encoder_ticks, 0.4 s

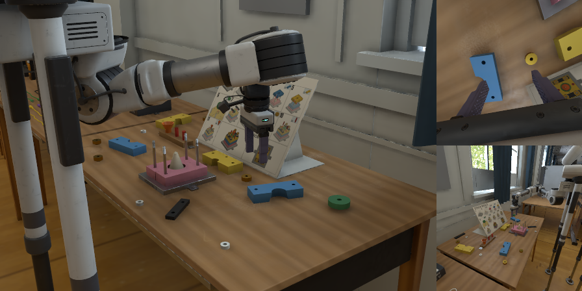R joints 53 103 -100 119 -83 75 78, 667 37 103, 0 0 -100, 26 97 0, 77. Torso joints 657. Base. Camera -112 -931 564, 53 78 -33, 82 -57 -2
2652,3221,913,3397,1103,2903,2941,77,657,0,0,2048

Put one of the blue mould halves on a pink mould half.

2710,3197,872,3323,1080,2884,2861,77,657,0,0,2048
